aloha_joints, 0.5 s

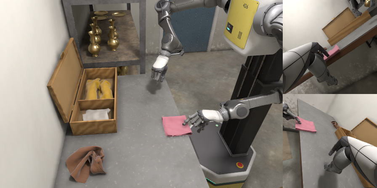R joints 61 48 -98 125 12 -48 73, 489 -21 82, 4 6 -100, 67 74 7, 21, tips 14 25 134, 16 77 135, 7 47 80, -11 43 72. L joints -41 2 -14 116 -31 -5 29, 372 257 -14, 58 1 -81, -81 -1 -58, 58, tips 10 0 134, 16 -102 135, 7 -47 80, -11 -43 71. Torso joints 788. Base. Camera 710 924 742, -9 -78 -61, -99 12 0
[-0.707, 0.043, -0.241, 2.021, -0.546, -0.083, 0.504, 0.56, 0.010, 0.000, 0.134, 0.016, -0.102, 0.135, 0.007, -0.047, 0.080, -0.011, -0.043, 0.071, 1.057, 0.838, -1.713, 2.180, 0.203, -0.834, 1.269, 0.20, 0.014, 0.025, 0.134, 0.016, 0.077, 0.135, 0.007, 0.047, 0.080, -0.011, 0.043, 0.072, 0.788, 0.000, 0.000, 0.000]

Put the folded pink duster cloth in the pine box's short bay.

[-0.648, 0.076, -0.267, 2.055, -0.538, -0.190, 0.520, 0.44, 0.012, -0.009, 0.134, 0.016, -0.099, 0.135, 0.007, -0.048, 0.080, -0.011, -0.043, 0.072, 1.057, 0.838, -1.713, 2.180, 0.203, -0.834, 1.269, 0.20, 0.015, 0.025, 0.134, 0.016, 0.077, 0.135, 0.007, 0.047, 0.080, -0.011, 0.044, 0.072, 0.788, 0.000, 0.000, 0.000]
